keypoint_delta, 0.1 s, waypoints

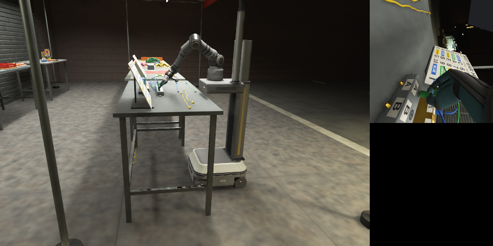R -196 321 1918, -61 79 -7, -8 -16 -98, 0, tips 6 34 102, 13 53 105, 6 37 58. Base. Camera 1203, 1 31 95, 100 -2 0

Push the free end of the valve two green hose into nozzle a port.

R499507499501500507500499498t507502500i501494499m500500501 B500500500
